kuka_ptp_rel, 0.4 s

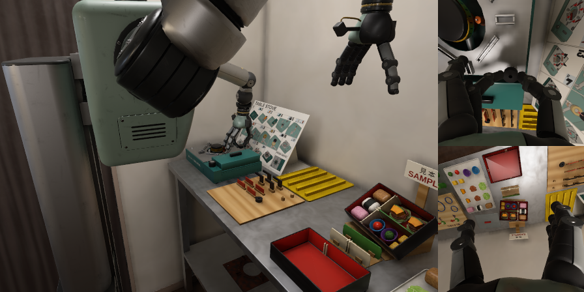R joints 140 13 -126 88 -71 49 67, 550 -102 1334, 0 0 -100, 0 100 0, 126, tips 0 -75 145, 23 74 147, 0 74 147, -23 74 147. L joints 87 53 -118 50 -68 18 -87, 539 579 959, -7 -1 -100, 100 5 -7, 20, tips 0 19 144, 23 -78 145, 0 -19 146, -23 -79 145. Torso joints 888. Base. Camera 8 -621 1432, 31 89 -34, 94 -34 -3

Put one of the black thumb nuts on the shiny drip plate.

R: PTP_REL {A1 -0.03, A2 -0.03, A3 -0.04, A4 -0.08, A5 0.00, A6 0.03, A7 -0.05}
L: PTP_REL {A1 -0.30, A2 -0.53, A3 -0.07, A4 -0.77, A5 0.13, A6 0.33, A7 -0.11}
L: GRIP(5.2)
